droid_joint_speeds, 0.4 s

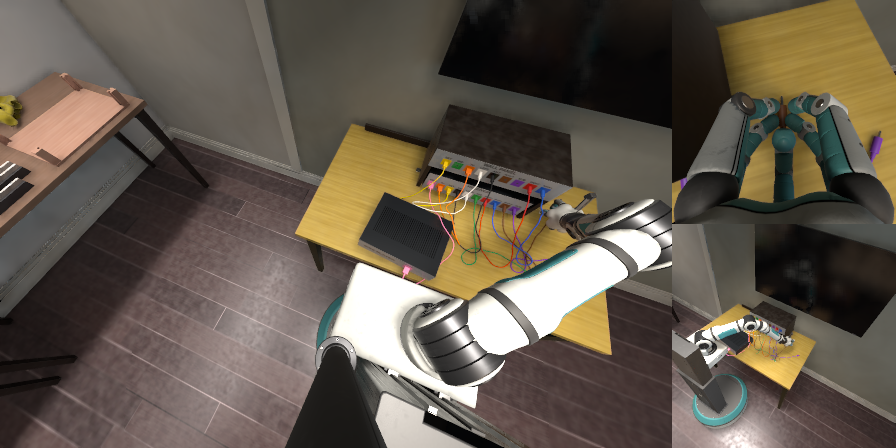R joints 40 67 73 98 17 29, 721 -455 825, 69 -20 -70, -71 -40 -58, 18, tips 0 -22 147, 21 -7 147, 8 4 143, 12 -17 93, -11 -6 145. Torso joints 714. Base. Camera 0 207 1638, 39 16 -91, 37 -93 0

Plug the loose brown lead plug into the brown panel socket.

[0.21, -0.41, 0.56, -0.13, 0.20, -0.15, 0.90, 0.000, 0.000, 0.000, 0.000, 0.000, 0.000, 0.000, 0.000, 0.000, 0.000, 0.000, 0.000, 0.000, 0.000, 0.000, 0.000, 0.000, 0.000, 0.000]
